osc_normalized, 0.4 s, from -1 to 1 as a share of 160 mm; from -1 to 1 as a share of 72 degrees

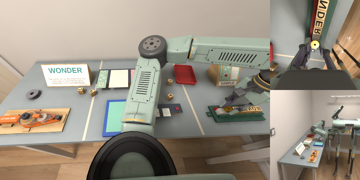R 427 -413 63, 0 0 -100, -98 -18 0, 25. Base. Head -3 52. Camera 231 -4 461, 61 -3 -79, -5 -100 0

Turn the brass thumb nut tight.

[-0.002, -0.002, -0.001, 0.001, 0.007, 0.279, 0.33, 0.000, 0.000, 0.000, 0.000, 0.000]
